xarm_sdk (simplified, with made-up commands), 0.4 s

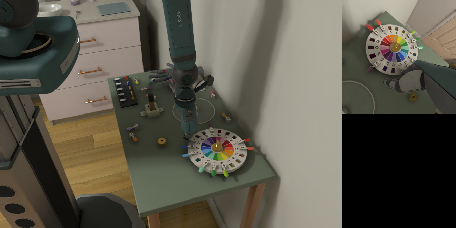R 465 55 857, -7 60 -80, 10 -79 -60, 0, tips 47 39 122, 21 47 121, 5 34 82. Base. Camera 393 -664 1517, 2 77 -64, 100 -4 -2
arm.set_servo_cartesian([464.7, 54.6, 857.1, -143.0, 0.0, 7.1])
arm.set_gripper_position(0)
arm.move_thumb(46.7, 39.1, 121.6)
arm.move_index(20.5, 46.8, 120.8)
arm.move_middle(5.2, 33.5, 82.4)
base.move(0.0, 0.0, 0.0)

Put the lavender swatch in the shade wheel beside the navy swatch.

arm.set_servo_cartesian([383.3, 76.1, 856.1, -142.9, 0.3, 53.1])
arm.move_index(20.5, 46.6, 120.8)
arm.move_middle(5.2, 33.6, 82.5)
